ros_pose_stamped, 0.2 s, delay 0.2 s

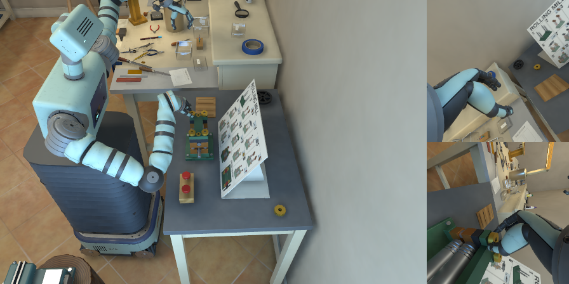R 452 78 164, 53 9 -85, -16 99 0, 12, tips 10 22 104, 14 55 105, 6 38 53. L 397 393 383, 0 0 -100, -98 -18 0, 48, tips 13 -9 104, 17 -69 106, 4 -70 105. Base. Camera 585 -910 1113, -3 66 -75, 100 4 0
right_pose: {position: {x: 0.4523, y: 0.0781, z: 0.1643}, orientation: {x: -0.077, y: 0.958, z: 0.023, w: 0.276}}
right_gripper: {position: 0.0116}
right_thumb: {thumb_x: 0.0100, thumb_y: 0.0219, thumb_z: 0.1044}
right_index: {index_x: 0.0139, index_y: 0.0545, index_z: 0.1048}
right_middle: {middle_x: 0.0057, middle_y: 0.0377, middle_z: 0.0532}
left_pose: {position: {x: 0.3973, y: 0.3928, z: 0.3826}, orientation: {x: -0.767, y: 0.641, z: 0.002, w: 0.001}}
left_gripper: {position: 0.0484}
left_thumb: {thumb_x: 0.0127, thumb_y: -0.0086, thumb_z: 0.1044}
left_index: {index_x: 0.0173, index_y: -0.0694, index_z: 0.1056}
left_middle: {middle_x: 0.0037, middle_y: -0.0698, middle_z: 0.1052}
base: {forward: 0.0000, left: 0.0000, turn_left: 0.000}

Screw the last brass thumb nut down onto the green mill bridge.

right_pose: {position: {x: 0.4523, y: 0.0792, z: 0.1656}, orientation: {x: 0.045, y: 0.959, z: -0.012, w: 0.279}}
right_gripper: {position: 0.0000}
right_thumb: {thumb_x: 0.0190, thumb_y: 0.0609, thumb_z: 0.0844}
right_index: {index_x: 0.0192, index_y: 0.0205, index_z: 0.0866}
right_middle: {middle_x: 0.0057, middle_y: 0.0377, middle_z: 0.0531}
left_pose: {position: {x: 0.3969, y: 0.3931, z: 0.3825}, orientation: {x: -0.767, y: 0.641, z: 0.002, w: 0.001}}
left_gripper: {position: 0.0485}
left_thumb: {thumb_x: 0.0128, thumb_y: -0.0087, thumb_z: 0.1044}
left_middle: {middle_x: 0.0037, middle_y: -0.0699, middle_z: 0.1052}
base: {forward: 0.0002, left: -0.0001, turn_left: 0.000}
